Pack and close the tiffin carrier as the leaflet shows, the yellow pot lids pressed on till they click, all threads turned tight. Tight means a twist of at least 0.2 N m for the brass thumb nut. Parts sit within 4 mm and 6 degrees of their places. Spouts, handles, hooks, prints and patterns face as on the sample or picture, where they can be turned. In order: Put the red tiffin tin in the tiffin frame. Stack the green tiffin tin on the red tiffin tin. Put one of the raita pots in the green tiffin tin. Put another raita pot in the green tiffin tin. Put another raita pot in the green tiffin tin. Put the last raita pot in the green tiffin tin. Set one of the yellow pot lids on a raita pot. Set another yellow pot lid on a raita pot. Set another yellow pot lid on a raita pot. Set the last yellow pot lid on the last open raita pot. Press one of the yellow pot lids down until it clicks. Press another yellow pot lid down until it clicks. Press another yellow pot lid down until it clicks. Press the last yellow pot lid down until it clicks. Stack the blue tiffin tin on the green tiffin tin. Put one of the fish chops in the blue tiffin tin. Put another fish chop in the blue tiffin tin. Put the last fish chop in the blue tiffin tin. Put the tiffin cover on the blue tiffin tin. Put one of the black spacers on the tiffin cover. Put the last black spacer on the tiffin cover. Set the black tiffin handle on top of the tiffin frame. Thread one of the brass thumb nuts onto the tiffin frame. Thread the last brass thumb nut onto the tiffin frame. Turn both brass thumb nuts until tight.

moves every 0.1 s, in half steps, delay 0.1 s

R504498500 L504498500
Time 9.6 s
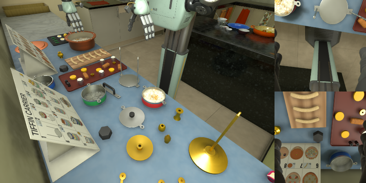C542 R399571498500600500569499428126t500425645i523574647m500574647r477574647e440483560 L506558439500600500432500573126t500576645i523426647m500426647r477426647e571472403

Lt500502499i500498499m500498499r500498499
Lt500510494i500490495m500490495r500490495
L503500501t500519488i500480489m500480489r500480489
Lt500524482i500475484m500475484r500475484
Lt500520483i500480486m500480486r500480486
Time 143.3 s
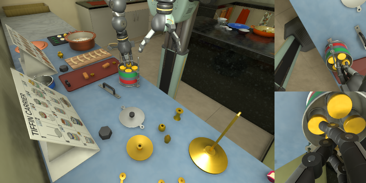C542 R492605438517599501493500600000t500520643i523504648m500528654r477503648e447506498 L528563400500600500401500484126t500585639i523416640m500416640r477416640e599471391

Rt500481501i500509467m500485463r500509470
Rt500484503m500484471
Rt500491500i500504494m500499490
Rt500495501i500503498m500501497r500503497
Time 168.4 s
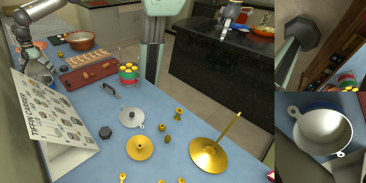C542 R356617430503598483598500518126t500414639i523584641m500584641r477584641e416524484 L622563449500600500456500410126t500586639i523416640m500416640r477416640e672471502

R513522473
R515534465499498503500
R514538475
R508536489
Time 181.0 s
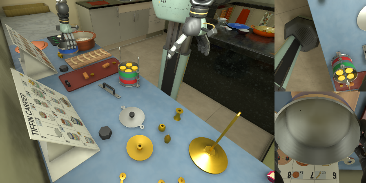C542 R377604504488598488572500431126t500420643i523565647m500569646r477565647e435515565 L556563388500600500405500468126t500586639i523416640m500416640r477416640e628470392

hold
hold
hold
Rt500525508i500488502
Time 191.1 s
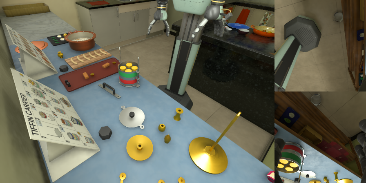C542 R543585513496599484600504496120t500431645i523567647m500568646r477568647e488480554 L597563443500600500405500468126t500585639i523416640m500416640r477416640e669470446

hold
hold
hold
hold
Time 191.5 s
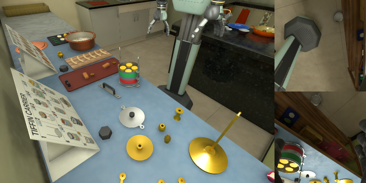C542 R544585514496599484600504497120t500431645i523567647m500568646r477568647e489479553 L598563443500600500405500468126t500585639i523416640m500416640r477416640e669470446

hold
hold
hold
hold
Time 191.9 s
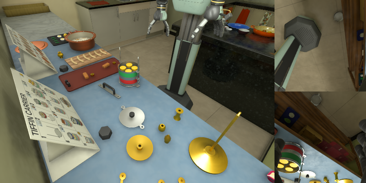C542 R543585513496599484600504496120t500431645i523567647m500568646r477568647e489479553 L597563443500600500405500468126t500586639i523416640m500416640r477416640e669470446

hold
hold
R501500502 L501500502
R501506502e498510501 L499506503e497508499
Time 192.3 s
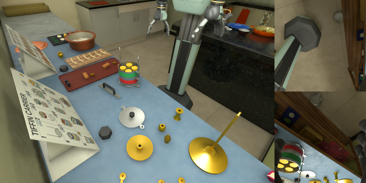C542 R544585514496599484600504497120t500431645i523567647m500568646r477568647e489479553 L597563443500600500405500468126t500585639i523416640m500416640r477416640e669470446

R499514503e498516501 L499512503e497516499
R499520503e498522501 L501518502e497522499
R501524502e498528501 L501524502e497526499
R502532504e498536501 L502532504e496534500
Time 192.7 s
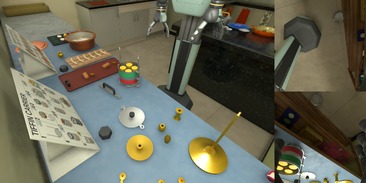C542 R544589513496599484600504496120t500431645i523567647m500568646r477568647e489482553 L597567443500600500405500468126t500585639i523416640m500416640r477416640e669473446

R502536504e498540501 L500536504e496538500
R501542502e499544498 L499542503e495542498
R501548502e498548496 L501548502e495546496
R499548503e498548496 L501548502e495546496
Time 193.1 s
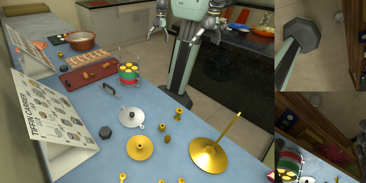C542 R544598513496599484600504496120t500431645i523567647m500568646r477568647e489491553 L597576443500600500405500468126t500586639i523416640m500416640r477416640e669481446

R499542503e498544501 L501540502e496542497
R501538502e498542501 L500538504e497540499
R502538504e498542501 L500538504e497540499
R502538504e498542501 L502538504e497540499
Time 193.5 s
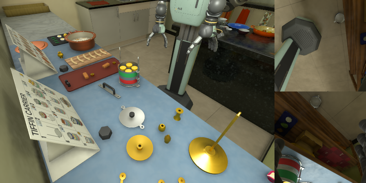C542 R544609514496599484600504496120t500431645i523567647m500568646r477568647e488503552 L597587443500600500405500468126t500585639i523416640m500416640r477416640e669493446

R501540502e498542501 L501538502e497540499
R501538502e499540503 L501536502e497540499
R499538503e499540503 L499538503e497540499
R499540503e498544501 L499540503e496542497
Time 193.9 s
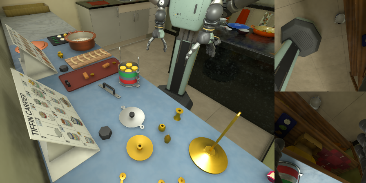C542 R544616513496599484600504497120t500431645i523567647m500568646r477568647e488509552 L597594443500600500405500468126t500585639i523416640m500416640r477416640e669500446

R501540502e497544499 L502540504e496542497
R501538502e500542500 L501538502e497540499
R501536502e499540503 L501536502e497540499
R501536502e499540503 L501536502e497540499
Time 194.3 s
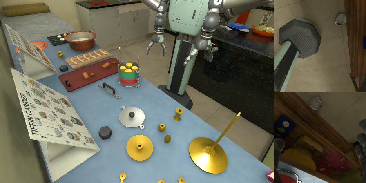C542 R544626513496599484600504497120t500431645i523567647m500568646r477568647e488518552 L597604443500600500405500468126t500586639i523416640m500416640r477416640e669509446

R501536502e499540503 L499536503e497538499
R501540502e500542500 L499540503e496540500
R499542503e498544501 L502540504e497542499
R499540503e498542501 L502538504e497542499
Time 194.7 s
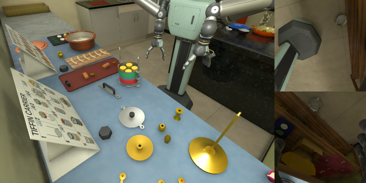C542 R544634513496599484600504497120t500431645i523567647m500568646r477568647e488527553 L597613443500600500405500468126t500586639i523416640m500416640r477416640e669518446

R501540502e500544500 L499540503e496542497
R502540504e500544500 L499540503e496542500
R501542502e498544501 L501542502e497544499
R501540502e498542501 L501540502e497542499
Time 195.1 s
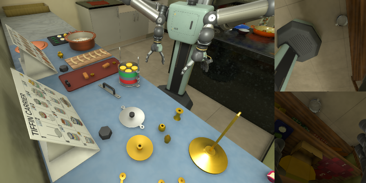C542 R544644514496599484600504497120t500431645i523567647m500568646r477568647e488537552 L597622443500600500405500468126t500586639i523416640m500416640r477416640e669527446

R501540502e498544501 L501540502e497542499
R499542503e498546501 L501542502e497544499
R499544503e498546501 L501542502e496544497
R501540502e500542500 L499538503e497542499
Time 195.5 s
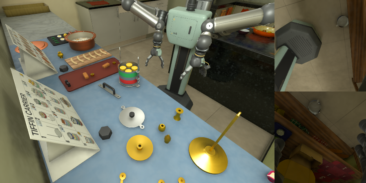C542 R544654514496599484600504497120t500431645i523567647m500568646r477568647e488548553 L597633443500600500405500468126t500585639i523416640m500416640r477416640e669539446

R501538502e500542500 L499538503e497540499
R501538502e498542501 L501538502e497540499
R501538502e498542501 L501538502e497540499
R501538502e498540501 L501536502e497540499
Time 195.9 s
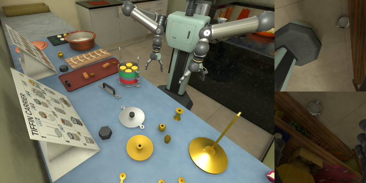C542 R544662513496599484600504497120t500431645i523567647m500568646r477568647e488555553 L597640443500600500405500468126t500586639i523416640m500416640r477416640e669545446

R501538502e500540500 L501538502e497540499
R499538503e500542500 L499538503e497540499
R499538503e498540501 L499538503e497540499
R501538502e498542501 L501538502e497540499
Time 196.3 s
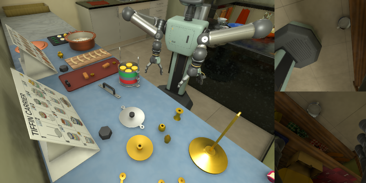C542 R544671514496599484600504496120t500431645i523567647m500568646r477568647e488564553 L597649443500600500405500468126t500586639i523416640m500416640r477416640e669554446

R501540502e500542500 L501538502e497540499
R501540502e500542500 L501538502e497540499
R501536502e499540503 L501536502e497540499
R501530502e500536504 L499530503e498538501
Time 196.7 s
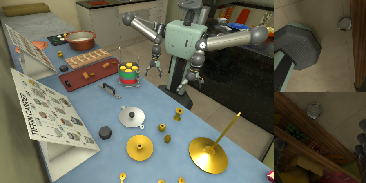C542 R544680514496599484600504497120t500431645i523567647m500568646r477568647e488572553 L597658443500600500405500468126t500585639i523416640m500416640r477416640e669563446

R501522502e501528506 L499522503e499532503
R499518503e500522504 L501518502e498522501
R499512503e498514501 L501510502e497512499
R501506502e499508498 L499504503
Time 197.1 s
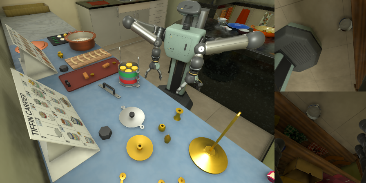C542 R544684514496599484600504497120t500431645i523567647m500568646r477568647e489579554 L597663443500600500405500468126t500585639i523416640m500416640r477416640e669569446

hold
hold
L501500502
R501502502 L501504502
R501508502e498512501 L501508502e497510499
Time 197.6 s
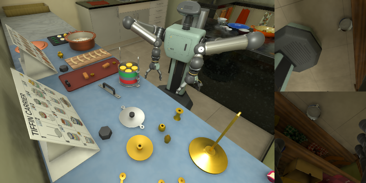C542 R544685514496599484600504496120t500431645i523567647m500568646r477568647e489579553 L597663443500600500405500468126t500586639i523416640m500416640r477416640e669570446

R500514500e498518501 L501514502e497516499
R498520501e498524501 L501520502e497522499
R499526503e498528501 L501526502e497528499
R501534502e500536500 L501532502e497536499
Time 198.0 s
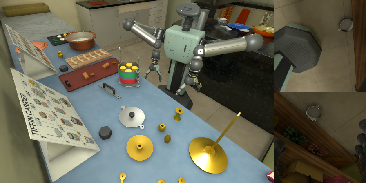C542 R544689514496599484600504497120t500431645i523567647m500568646r477568647e488582553 L597667443500600500405500468126t500586639i523416640m500416640r477416640e669573446

R501538502e500540500 L499536503e497540499
R501544502e499544498 L499542503e496542497
R501548502e497550495 L501548502e495544496
R501546502e498548496 L501546502e496544497
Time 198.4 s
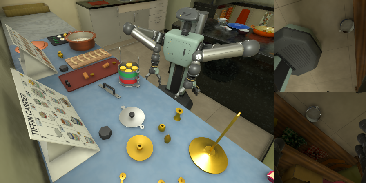C542 R544700514496599484600504496120t500431645i523567647m500568646r477568647e488594553 L597678443500600500405500468126t500585639i523416640m500416640r477416640e669584446

R501542502e500542500 L500542500e497542499
R501540502e500544500 L501540502e497542499
R500540500e498544501 L501538502e497542499
R500540500e498542501 L501540502e497542499
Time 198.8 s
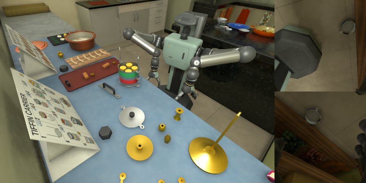C542 R544708514496599484600504497120t500431645i523567647m500568646r477568647e488601552 L597686443500600500405500468126t500585639i523416640m500416640r477416640e669591446

R499540503e498542501 L501540502e497542499
R499538503e498540501 L501538502e497540499
R501536502e498538501 L499534503e497538499
R501534502e500538500 L499534503e497538499
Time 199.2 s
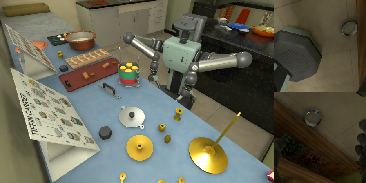C542 R544717514496599484600504497120t500431645i523567647m500568646r477568647e488610553 L597695443500600500405500468126t500586639i523416640m500416640r477416640e669600446

R501536502e500540500 L501536502e497538499
R500536500e500540500 L501536502e498538501
R500540500e500542500 L500538500e497540499
R501540502e500542500 L500540500e497542499
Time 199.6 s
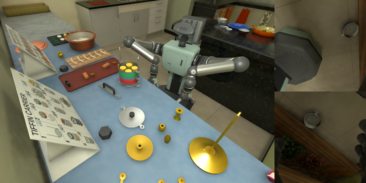C542 R544725514496599484600504496120t500431645i523567647m500568646r477568647e488618553 L597703443500600500405500468126t500586639i523416640m500416640r477416640e669608446

R501538502e498542501 L501540502e497542499
R501536502e498540501 L501536502e497540499
R501538502e498540501 L501536502e497540499
R500538500e500542500 L499538503e497540499
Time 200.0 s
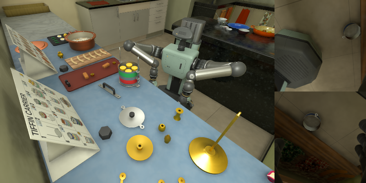C542 R544734514496599484600504497120t500431645i523567647m500568646r477568647e488627553 L597712443500600500405500468126t500586639i523416640m500416640r477416640e669617446

R500542500e499544498 L499542503e497542499
R501542502e500544500 L500540500e497542499
R501542502e498544501 L500540500e497544499
R500538500e499542503 L501538502e499542498
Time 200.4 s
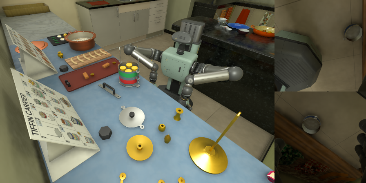C542 R544744514496599484600504497120t500431645i523567647m500568646r477568647e488638552 L597722443500600500405500468126t500586639i523416640m500416640r477416640e669629446

R498538501e499540503 L501538502e499540498
R499540503e500542500 L501540502e497540499
R501538502e500542500 L501538502e497540499
R501538502e500542500 L501538502e497542499
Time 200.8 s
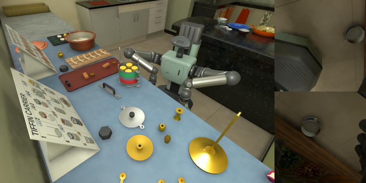C542 R544752514496599484600504496120t500431645i523567647m500568646r477568647e488645553 L597730443500600500405500468126t500585639i523416640m500416640r477416640e669635446

R500540500e500544500 L500540500e497542499
R500542500e500544500 L500540500e497542499
R501540502e500542500 L498538501e497542499
R501540502e500542500 L499540503e497542499
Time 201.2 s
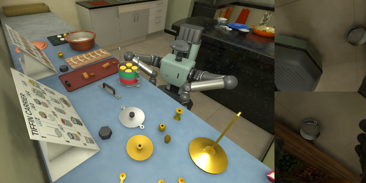C542 R544761514496599484600504496120t500431645i523567647m500568646r477568647e488654553 L597739443500600500405500468126t500585639i523416640m500416640r477416640e669644446

R500540500e500544500 L501542502e497542499
R500540500e498544501 L501540502e499542498
R501538502e498542501 L500536500e499542498
R501538502e500542500 L500538500e499542498
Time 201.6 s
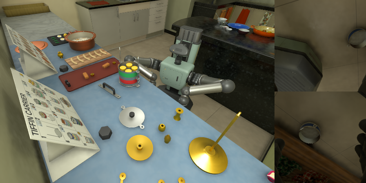C542 R544770514496599484600504497120t500431645i523567647m500568646r477568647e488663553 L597749444500600500405500468126t500585639i523416640m500416640r477416640e669654446

R500540500e500542500 L501540502e497540499
R500538500e500540500 L501538502e498540501
R501536502e499538503 L500534500e498538501
R501532502e500536504 L500530500e499538503
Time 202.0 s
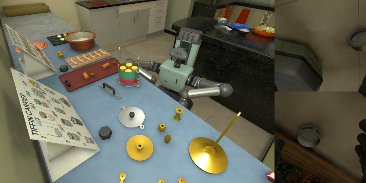C542 R544779514496599484600504497120t500431645i523567647m500568646r477568647e488672553 L597757443500600500405500468126t500585639i523416640m500416640r477416640e669662446

R498526501e501530506 L501524502e499532503
R498518501e499524503 L501518502e498524501
R500512500e500516500 L498512501e497516499
R501508502 L498508501
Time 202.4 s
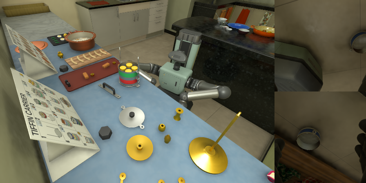C542 R544784514496599484600504497120t500431645i523567647m500568646r477568647e489678554 L597762443500600500405500468126t500586639i523416640m500416640r477416640e669669446

hold
hold
hold
R495504487500502500500t500498500i500503500m500502500r500502500
R491508471500504500500t500494500i500506500m500505500r500506500
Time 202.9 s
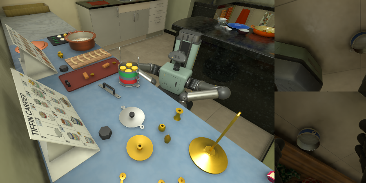C542 R544785514496599484600504496120t500431645i523567647m500568646r477568647e488679554 L597763444500600500405500468126t500586639i523416640m500416640r477416640e669670446

R484516452501514497500t500491498i500509498m500509498r500509498
R480524436503524496500t500489496i500510496m500510496r500510496
R478530428503532494500t500489494i500511494m500511494r500510494
R476530429503534494500m500508496r500508495
